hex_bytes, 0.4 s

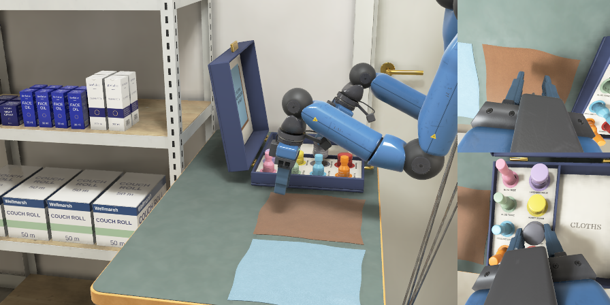R 268 553 1663, -50 87 -1, -3 -1 100, 43. L 125 584 1391, -15 99 4, 26 0 97, 40. Base. Camera 661, -1 33 94, 100 2 0

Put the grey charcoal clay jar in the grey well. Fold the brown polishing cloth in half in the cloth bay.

7BC7E58868008008009218467BE83D82D7B87A593C800800800
